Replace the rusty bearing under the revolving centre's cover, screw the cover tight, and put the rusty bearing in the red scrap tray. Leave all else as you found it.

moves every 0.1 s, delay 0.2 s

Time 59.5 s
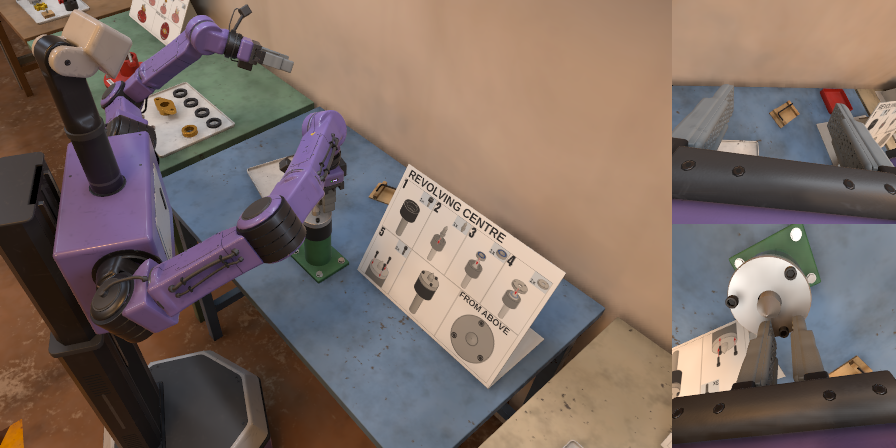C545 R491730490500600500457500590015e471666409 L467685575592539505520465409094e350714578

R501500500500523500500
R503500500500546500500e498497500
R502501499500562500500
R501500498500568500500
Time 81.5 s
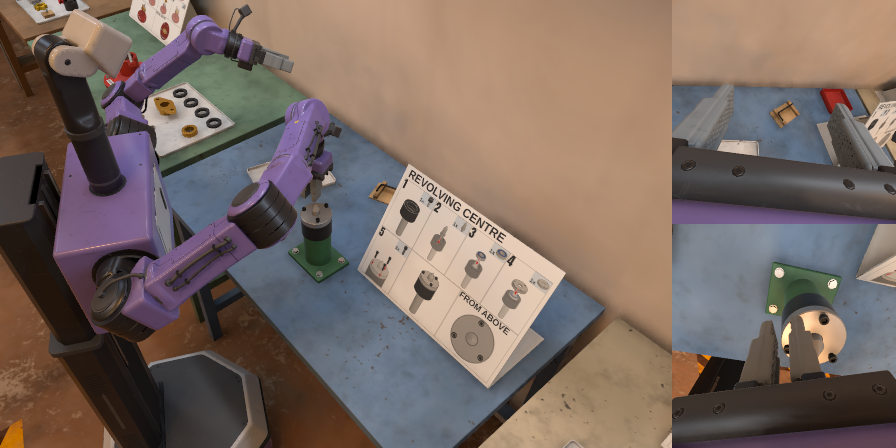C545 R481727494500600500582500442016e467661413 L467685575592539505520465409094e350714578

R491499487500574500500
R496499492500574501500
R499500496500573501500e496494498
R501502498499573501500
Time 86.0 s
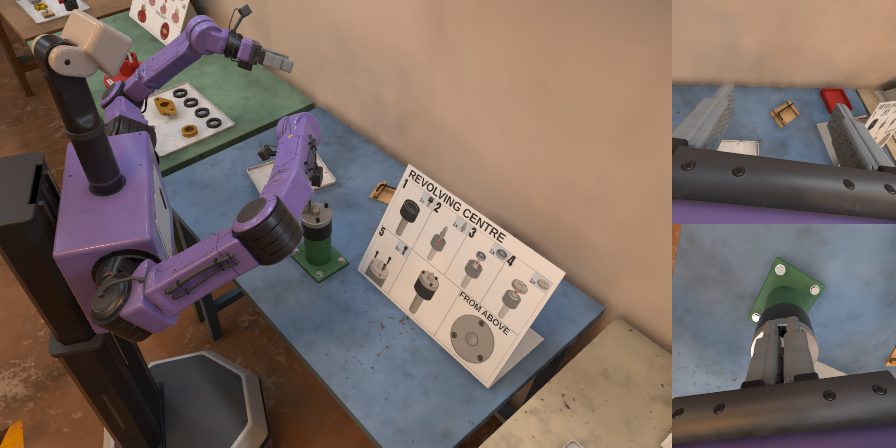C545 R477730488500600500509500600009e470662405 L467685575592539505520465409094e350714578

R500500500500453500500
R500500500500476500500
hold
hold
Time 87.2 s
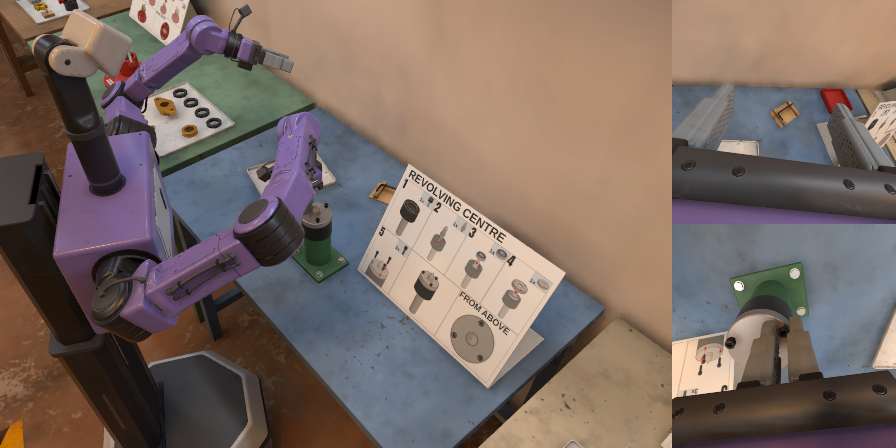C545 R477730488500600500439500579014e470663405 L467685575592539505520465409094e350714578

R498500500500567500500
R499500501500570500500
R500500502500570500500
R500500502500570500500
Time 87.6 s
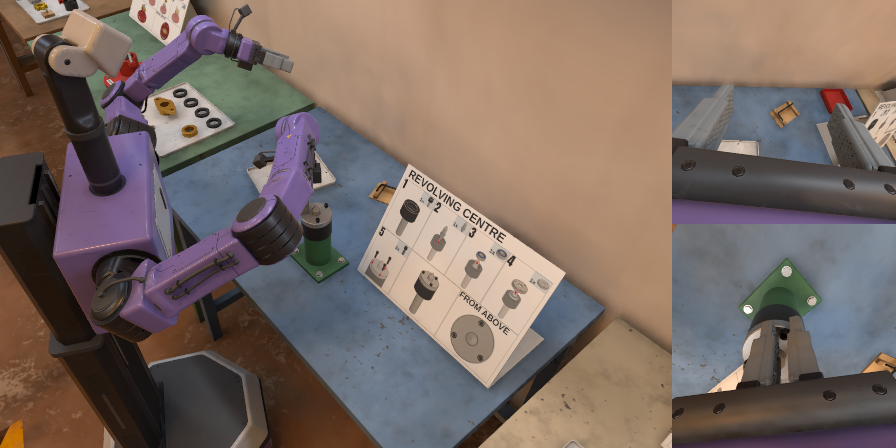C545 R477730488500600500498500600014e470662405 L467685575592539505520465409094e350714578

R501500501500570500500
R501500501500570500500
R502500500500570500500
R502500500500570500500e497496501
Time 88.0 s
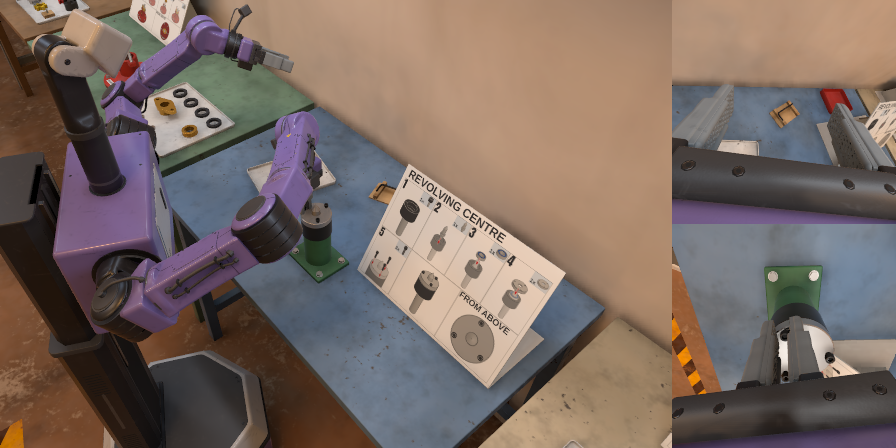C545 R477730488500600500574500568014e470662405 L467685575592539505520465409094e350714578

R502500498500570500500
R501500497500570500500
R499499496500570500500
R498500497500570500500
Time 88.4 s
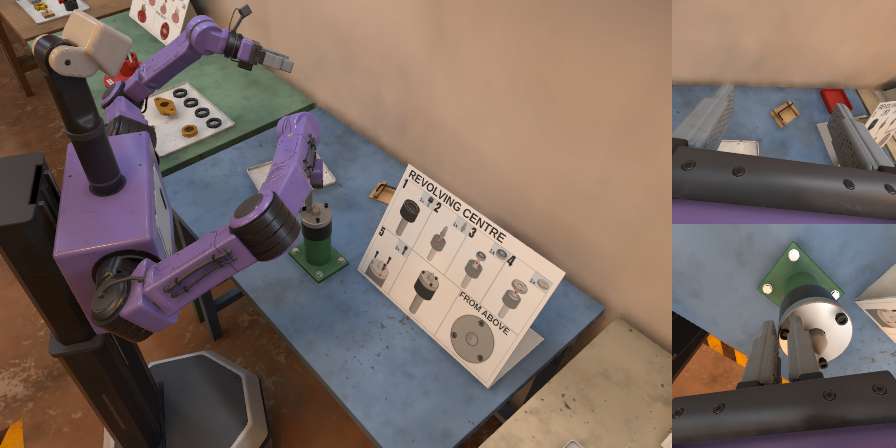C545 R477730488500600500599500490014e469661406 L467685575592539505520465409094e350714578

R497500498500570500500
R498500500500570500500
R498500501500570500500
R500500502500570500500e496495504
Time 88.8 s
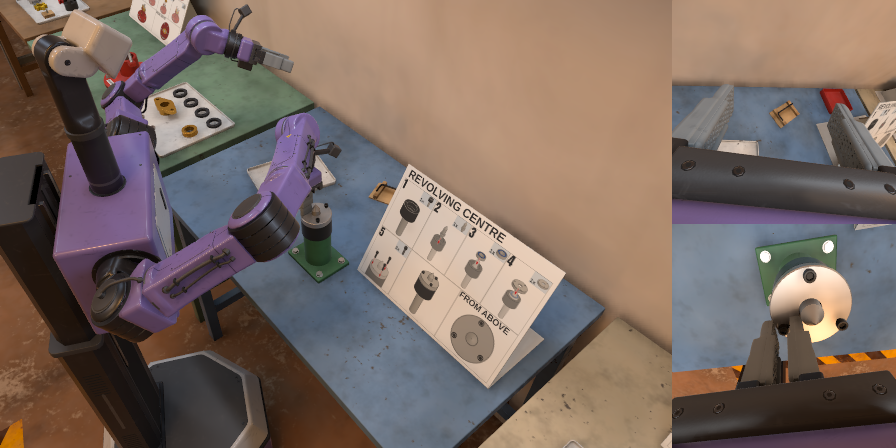C545 R477730487500600500558500419014e469660405 L467685575592539505520465409094e350714578

R500500502500570500500
R501499502500570500500
R500500502500570501500
R501500501500570501500
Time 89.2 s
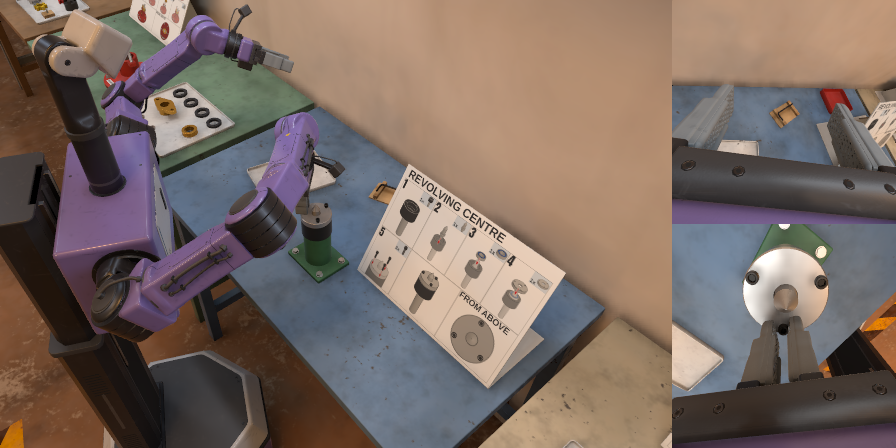C545 R477730488500600500478500402014e468659406 L467685575592539505520465409094e350714578

R501500501500570501500
R502500500499570500500
R502500498499570500500e494492502
R501500497500557500500
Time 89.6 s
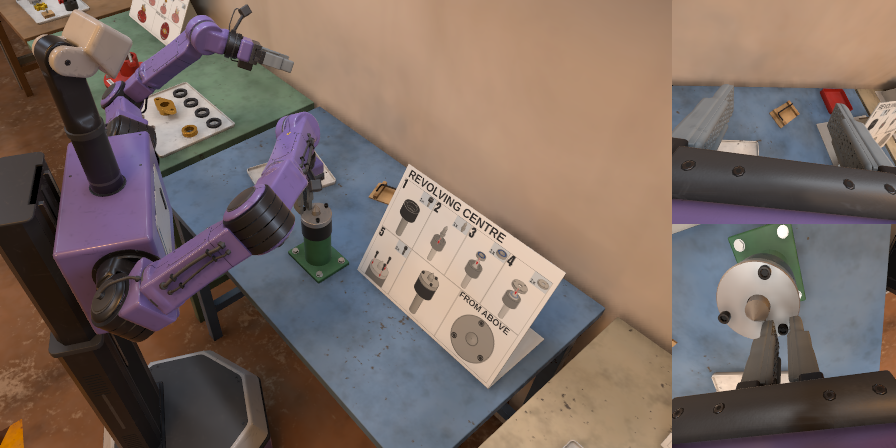C545 R477730488500600500412500452014e467658406 L467685575592539505520465409094e350714578

R501499497500535500500
hold
hold
hold
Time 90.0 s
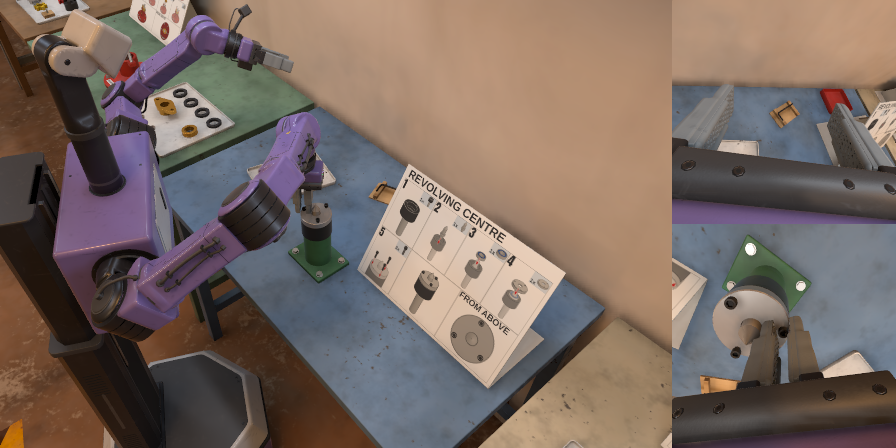C545 R477730488500600500401500511014e465656407 L467685575592539505520465409094e350714578

hold
R500500500500500500486
hold
hold
hold
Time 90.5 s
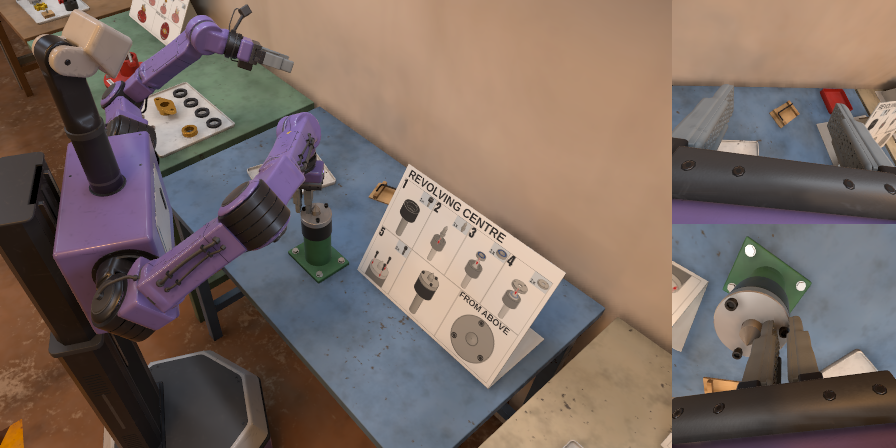C545 R477730487500600500401500512009e465656407 L467685575592539505520465409094e350714578

R500500500500487500500
R500501500500465500500
R500501500500444500500
R500501500501433500500
R500501500501430500500
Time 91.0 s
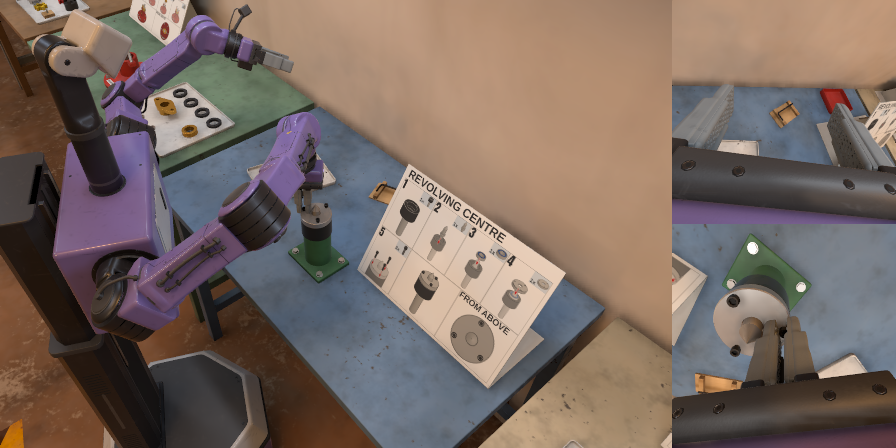C545 R477730487500600500400500498009e465656407 L467685575592539505520465409094e350714578

R499501500501429500500
R499501500500430500500
R499501500500430500500
R499501500500430500500
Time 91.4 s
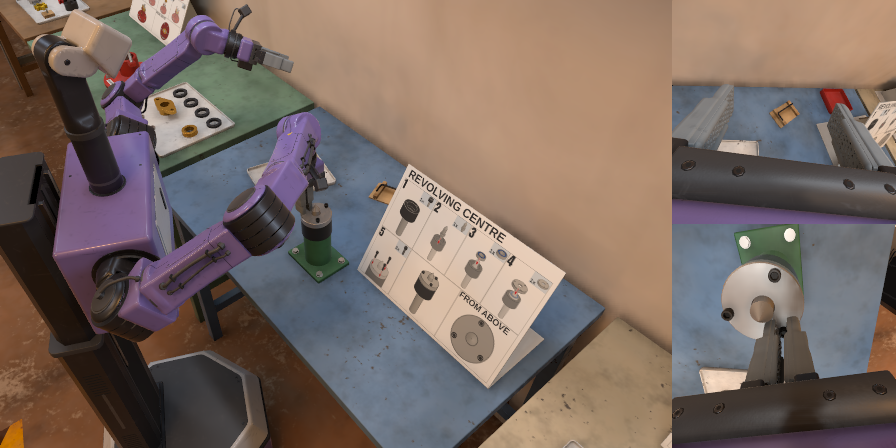C545 R477730488500600500433500426009e467658406 L467685575592539505520465409094e350714578

R499501500500429500500
R499501500500429500500
R499501500500430500500
R499501500500430500500e501501499
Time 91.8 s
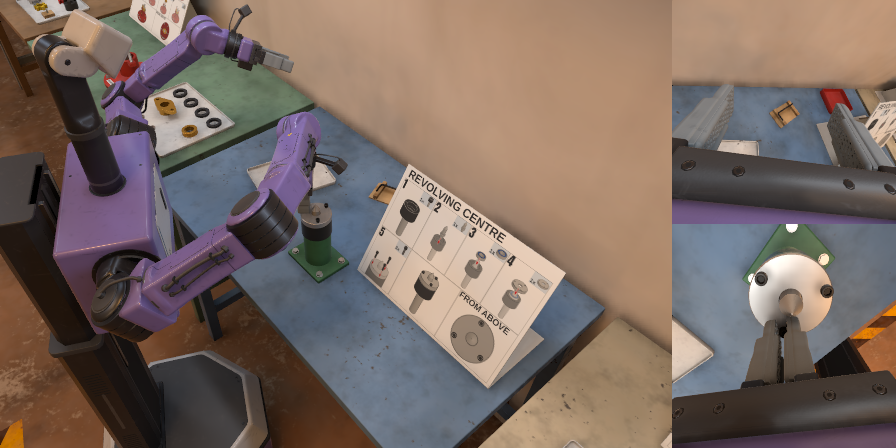C545 R478730488500600500511500401009e468660406 L467685575592539505520465409094e350714578

R499500500500430500500
R499500500500430500500
R499500500500430500500
R499500499500430501500
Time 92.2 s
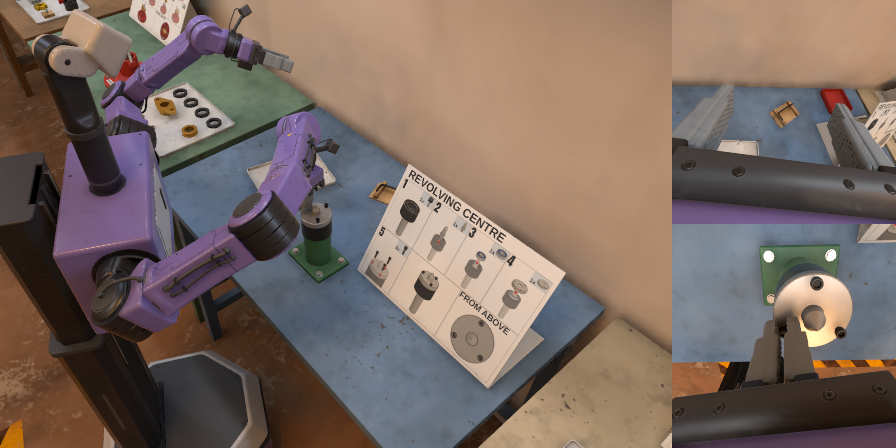C545 R477730488500600500582500442009e469660406 L467685575592539505520465409094e350714578

R499500499500430501500
R500500499500430501500
R500500500500430500500
R500500500500430500500
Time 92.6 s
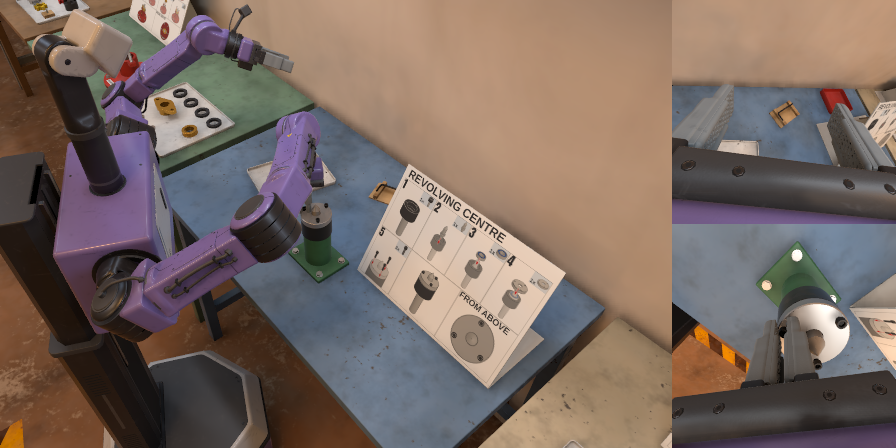C545 R477730488500600500597500523009e469661405 L467685575592539505520465409094e350714578

R500500500500430500500
R500500500500430500500
R500500500500430500500
R500500500500430500500
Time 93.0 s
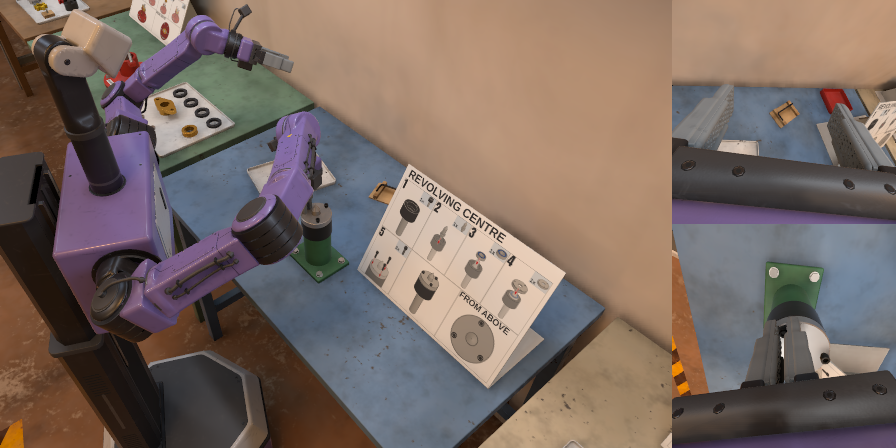C545 R477730488500600500548500588009e470662405 L467685575592539505520465409094e350714578

R500500500500430500500
R500500500500442500500
R500500500500465500500
R500500500500486500500
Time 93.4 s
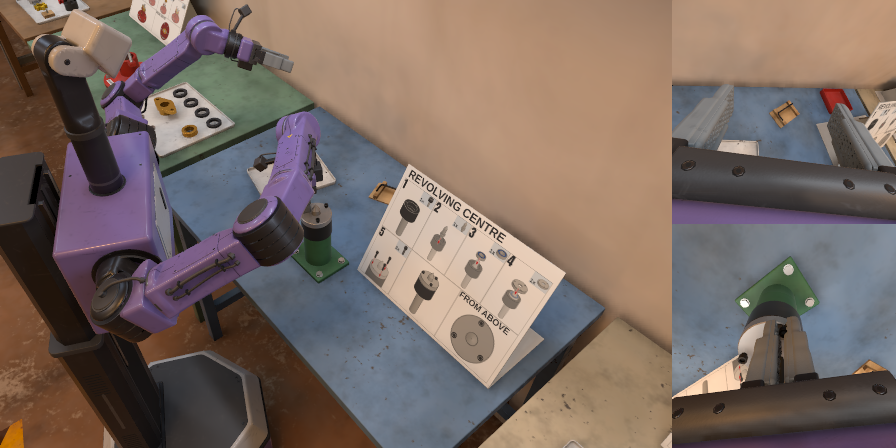C545 R477730488500600500466500594009e470663405 L467685575592539505520465409094e350714578

hold
hold
hold
R500500500500500500510
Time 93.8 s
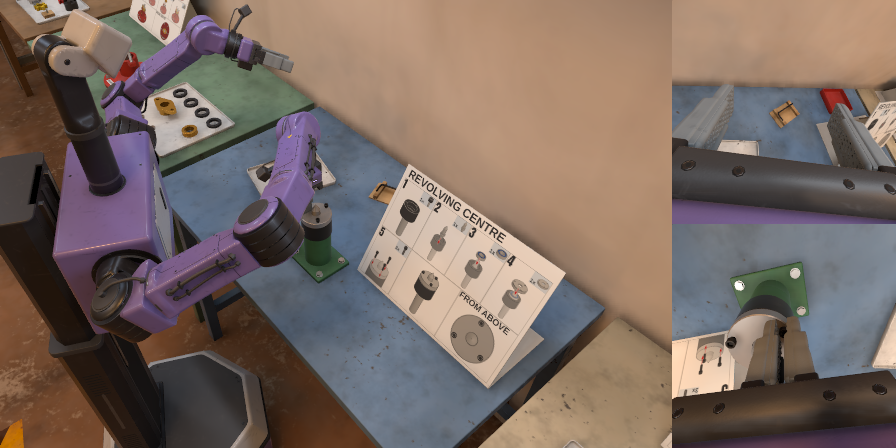C545 R477730488500600500438500579009e470663405 L467685575592539505520465409094e350714578

R500500500500500500505
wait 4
R499501500500513500500e498497500
R497501499500535500500
R497501499500556500500
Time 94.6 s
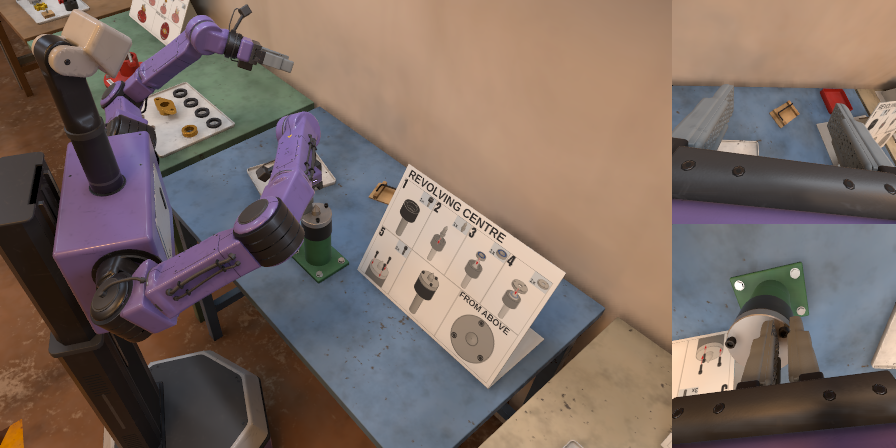C545 R477730488500600500439500579014e470663405 L467685575592539505520465409094e350714578

R498500500500567500500
R499500501500570500500
R500500502500570500500
R500500502500570500500
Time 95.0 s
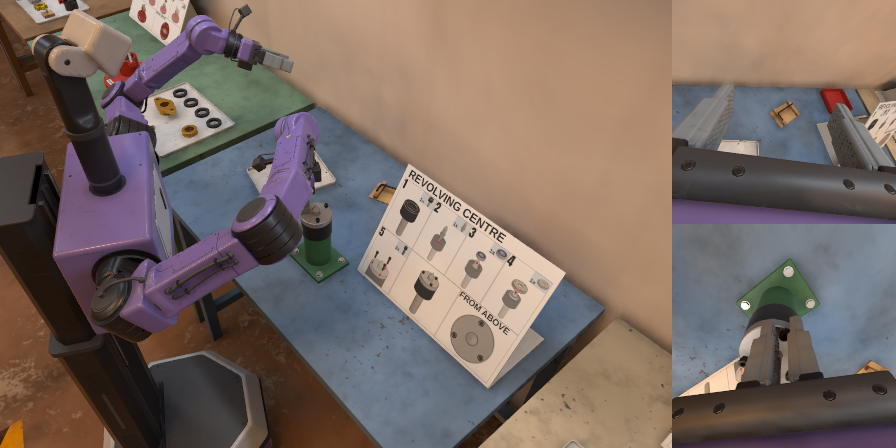C545 R477730487500600500488500599014e470662405 L467685575592539505520465409094e350714578

R501500502501570500500
R502500501501570500500e498497501
R502500500501570500500
R502499499500570500500
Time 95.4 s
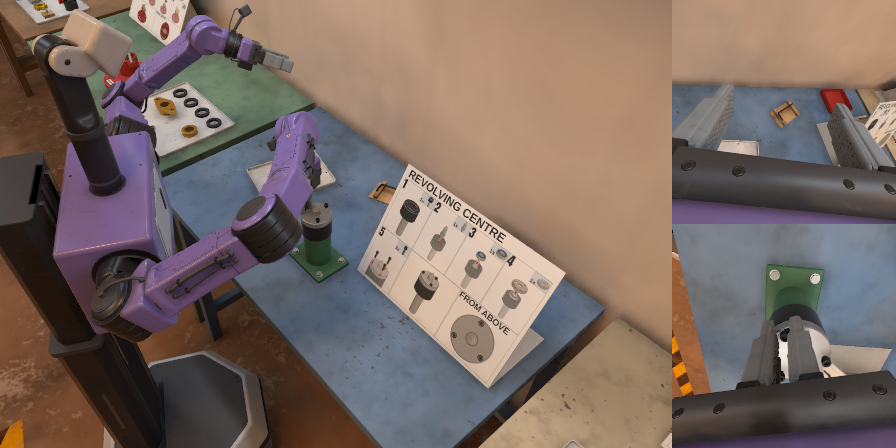C545 R477730488500600500566500575014e470662406 L467685575592539505520465409094e350714578

R501499498500570500500
R501499497500570500500
R499500496500570500500
R498500497500570500500
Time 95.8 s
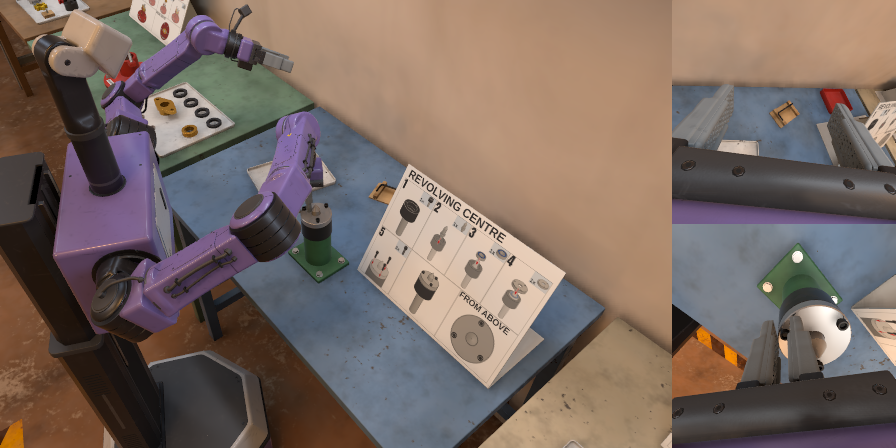C545 R477730488500600500600500501014e469661406 L467685575592539505520465409094e350714578

R497500499500570500500
R498500500500570500500e497495502
R498500501500570501500
R499500501500570501500
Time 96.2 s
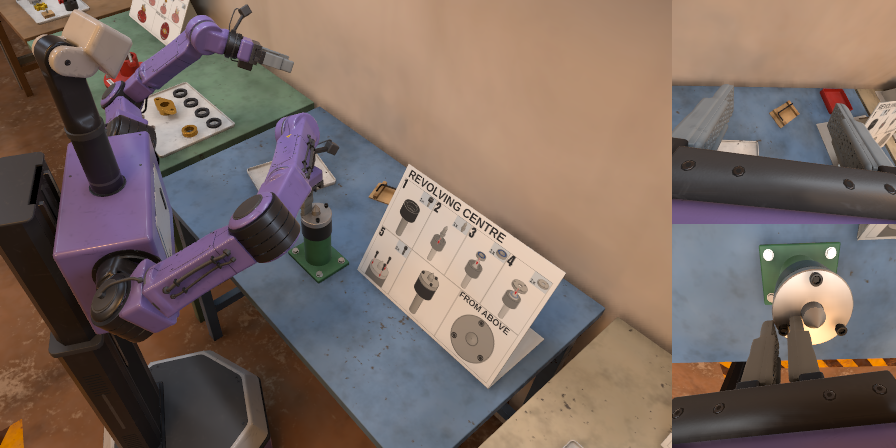C545 R477730487500600500567500426014e469660405 L467685575592539505520465409094e350714578

R500500502500570500500
R501500502500570500500
R501500502500570500500
R501500501500570500500e495495504
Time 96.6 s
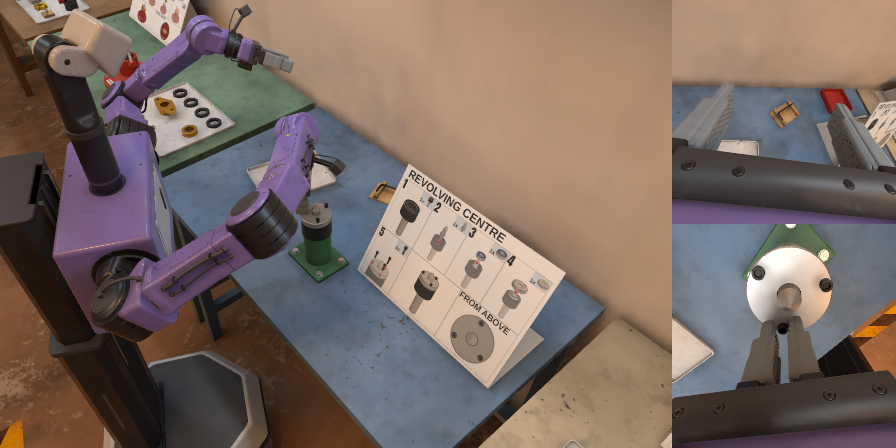C545 R476730488500600500489500401014e468659405 L467685575592539505520465409094e350714578

R501500501500570500500
R502500500500570501500
R502499498500570501500
R501500497500558501500
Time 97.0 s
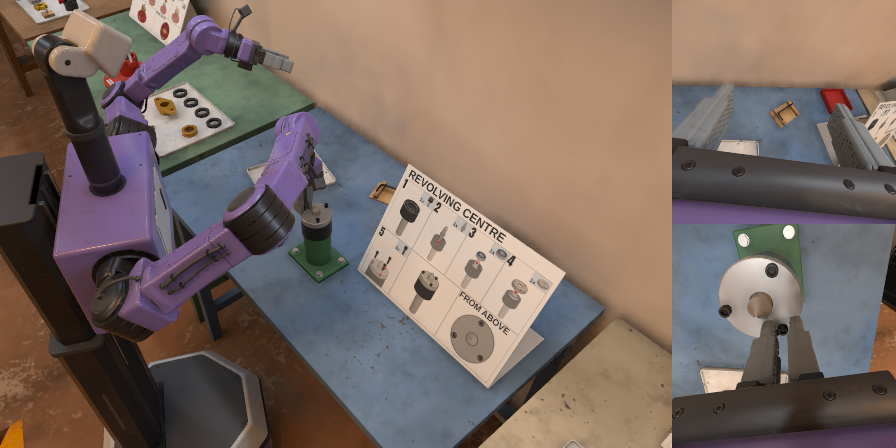C545 R477730488500600500418500442014e467658407 L467685575592539505520465409094e350714578

R501500497500535500500
R500500499
hold
hold
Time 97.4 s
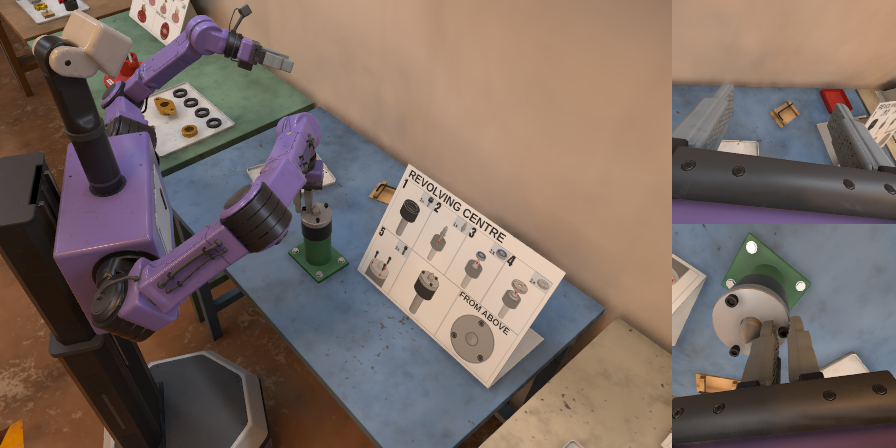C545 R477730488500600500400500510014e466657406 L467685575592539505520465409094e350714578

R500500500500500500486
hold
hold
hold
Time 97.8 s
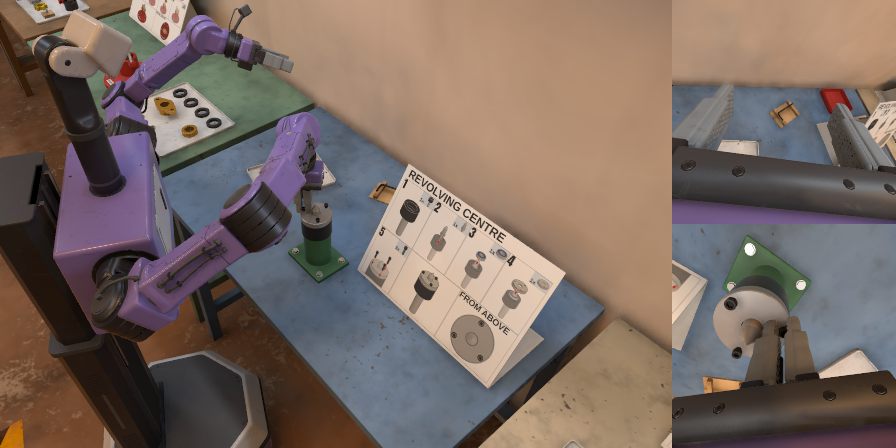C545 R477730488500600501401500512009e466656406 L467685575592539505520465409094e350714578

R500500499500496500500
R500500499500476500500
R500500499499454500500
R500500499499437500500
R500500499500431500500
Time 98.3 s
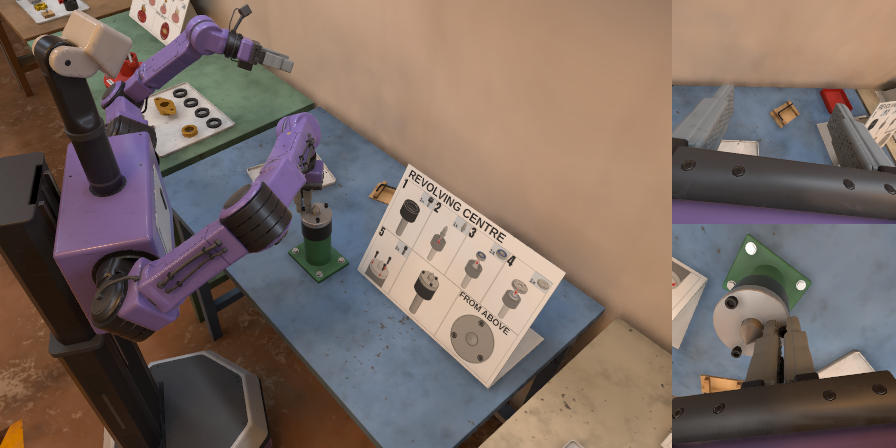C545 R477730488500600501400500505009e466657406 L467685575592539505520465409094e350714578

R500500500500430500500
R500500500500430500500e502502499
R500500500500430500500
R500500500500430500500
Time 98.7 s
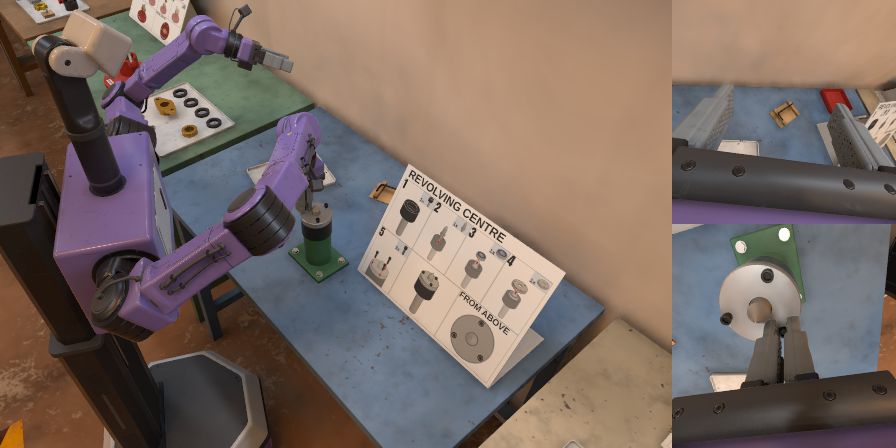C545 R477730488500600500426500433009e467658406 L467685575592539505520465409094e350714578

R500500500500430500500
R500500500501430500500
R500500500501430500500
R500500500501430500500
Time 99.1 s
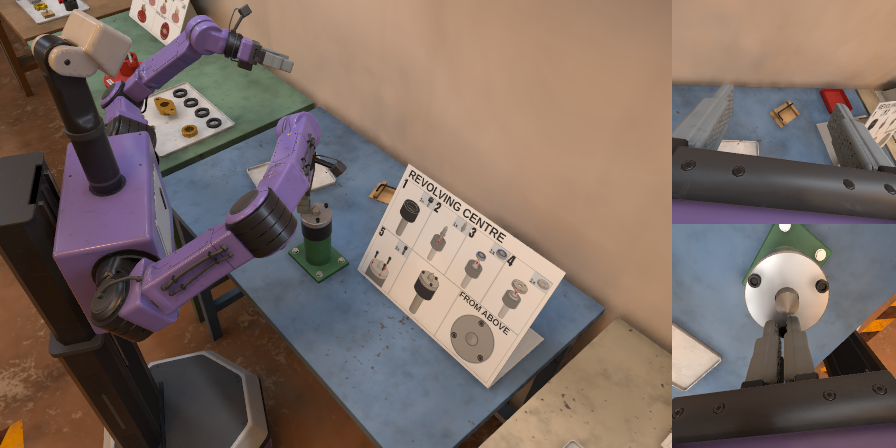C545 R477730488500600499501499400009e468659406 L467685575592539505520465409094e350714578

R500500500500430500500
R500500500500430500500
R500500500500429500500
R500500500500429500500
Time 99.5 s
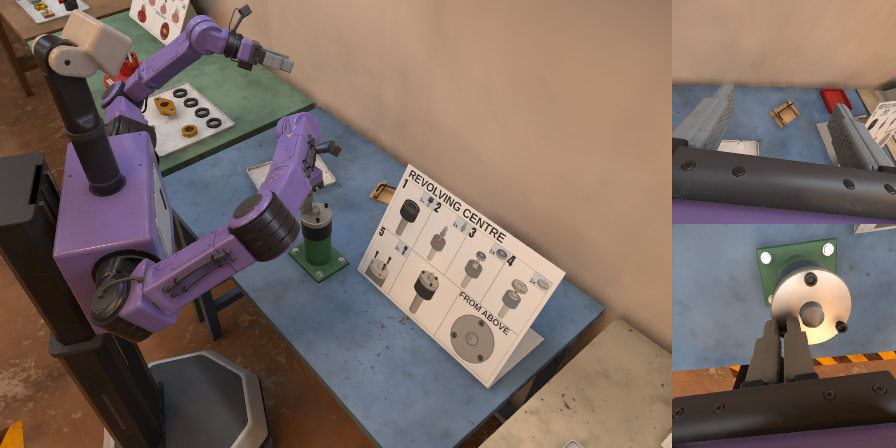C545 R477730488500600500575500434009e469661405 L467685575592539505520465409094e350714578

R500500500500430500500
R500500500500430500500e500500500
R500500500500430500500
R500500500500430500500
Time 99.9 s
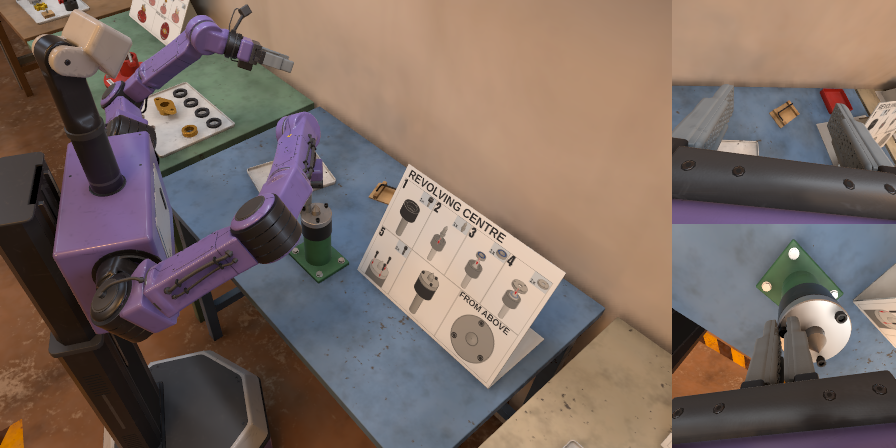C545 R477730487500600500599500513009e470662405 L467685575592539505520465409094e350714578

R499500500500430500500
R499500500500430501500
R499500500500430501500
R499500500500430500500
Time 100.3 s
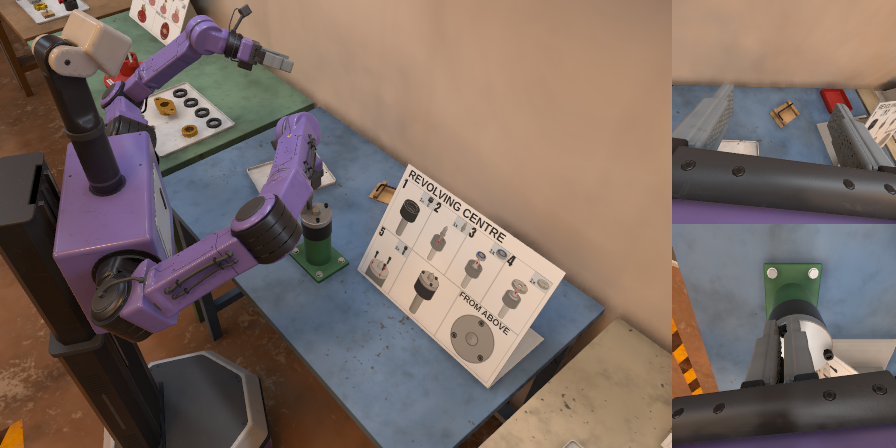C545 R477730488500600500556500583009e470662405 L467685575592539505520465409094e350714578

R499500500500430500500
R499500500500433500500
R499500500500453500500
R499500500500476500500
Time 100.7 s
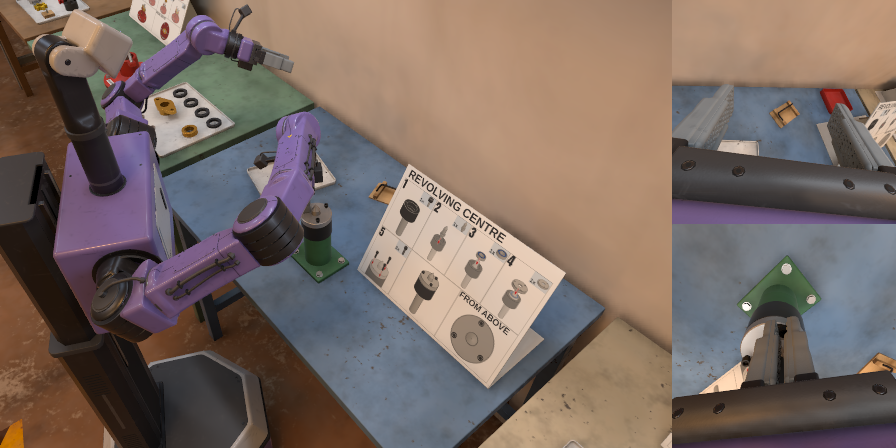C545 R477730488500600500475500597009e470663405 L467685575592539505520465409094e350714578

hold
hold
hold
R499500500500500500510
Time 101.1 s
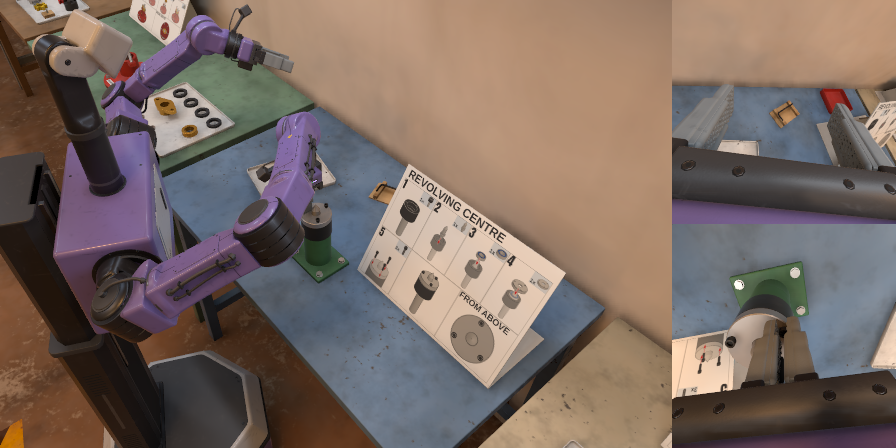C545 R477730488500600500438500578009e470663405 L467685575592539505520465409094e350714578

R499500500500500500505
hold
R501499499
R500500499500513500500
